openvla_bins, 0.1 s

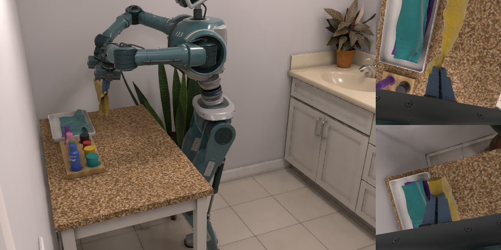R -452 -227 1978, -24 80 55, 91 0 40, 2. L -382 -158 1823, -24 81 54, 91 0 41, 2. Base. Camera 785, -1 -91 -40

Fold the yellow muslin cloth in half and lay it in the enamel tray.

118 130 124 126 125 134 0 119 129 124 125 125 134 0 128 128 128
